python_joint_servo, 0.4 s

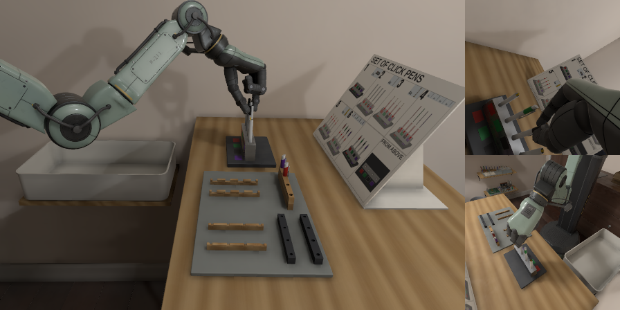R joints -23 43 88 -17 -87 -4, 775 232 966, 19 -23 -96, 95 29 12, 0, tips 19 44 149, 22 69 150, 8 53 79, -14 49 70. Torso joints 541. Camera 544 -578 1225, 20 88 -43, 98 -21 3
arm.servo_j([-0.404, 0.743, 1.538, -0.297, -1.521, -0.074])
arm.gripper.move(0.000)
arm.move_thumb(0.019, 0.044, 0.149)
arm.move_index(0.022, 0.069, 0.150)
arm.move_middle(0.008, 0.053, 0.079)
arm.move_ring(-0.014, 0.049, 0.070)
torso.move(0.541)

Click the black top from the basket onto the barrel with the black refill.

arm.servo_j([-0.470, 0.801, 1.419, -0.534, -1.582, 0.205])
arm.move_thumb(0.021, 0.052, 0.147)
arm.move_index(0.023, 0.061, 0.148)
arm.move_middle(0.008, 0.054, 0.076)
arm.move_ring(-0.014, 0.052, 0.068)
